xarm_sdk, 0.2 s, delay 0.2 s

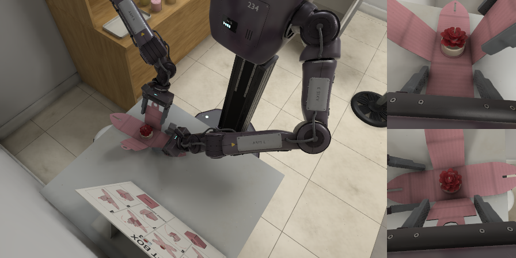R 428 -130 70, 47 8 -88, 17 -99 0, 81. L 465 -49 15, 15 -75 -64, -98 -20 0, 83. Base. Camera 801 341 938, -43 -31 -85, -65 76 6
right.set_servo_cartesian([428.5, -129.9, 69.7, -179.8, -28.2, 9.7])
right.set_gripper_position(626)
left.set_servo_cartesian([465.4, -49.0, 15.4, -180.0, -50.3, -78.6])
left.set_gripper_position(643)
base.move(0.0, 0.0, 0.0)

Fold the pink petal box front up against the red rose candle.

right.set_servo_cartesian([452.7, -124.8, 65.3, -180.0, -43.6, 10.2])
right.set_gripper_position(599)
left.set_servo_cartesian([464.1, -49.7, 12.3, -180.0, -49.9, -79.1])
left.set_gripper_position(621)
base.move(0.0, 0.1, 0.0)
